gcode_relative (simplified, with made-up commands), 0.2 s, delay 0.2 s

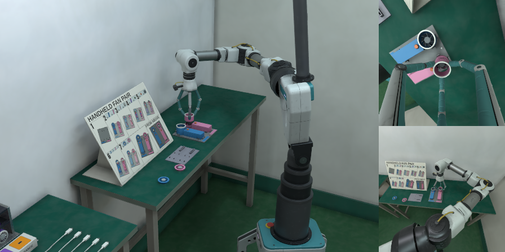R 477 -386 69, 0 0 -100, 2 -100 0, 41, tips 0 -27 198, 23 14 199, -23 14 199. Base. Camera 551 1823 1097, -3 -90 -44, -100 3 0

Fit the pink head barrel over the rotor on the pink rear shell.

G91 G1 X0.8 Y-0.1 Z-3.5 A0.0 B0.0 C0.0 S26.3
